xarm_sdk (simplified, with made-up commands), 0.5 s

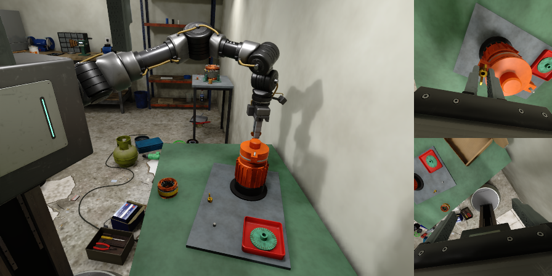R 452 -64 1354, 0 0 -100, 0 -100 0, 110. L 532 572 1008, 0 0 -100, 39 -92 0, 17. Base. Camera 647 -216 1372, -33 83 -45, 92 39 4
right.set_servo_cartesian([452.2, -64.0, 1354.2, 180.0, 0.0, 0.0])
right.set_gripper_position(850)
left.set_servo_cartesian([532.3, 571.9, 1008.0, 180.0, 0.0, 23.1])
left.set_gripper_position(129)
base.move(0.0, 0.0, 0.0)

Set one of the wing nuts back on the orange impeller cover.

right.set_servo_cartesian([452.3, -63.8, 1354.1, 180.0, 0.0, 0.0])
left.set_servo_cartesian([532.5, 572.0, 1001.4, 180.0, 0.0, 8.3])
left.set_gripper_position(0)
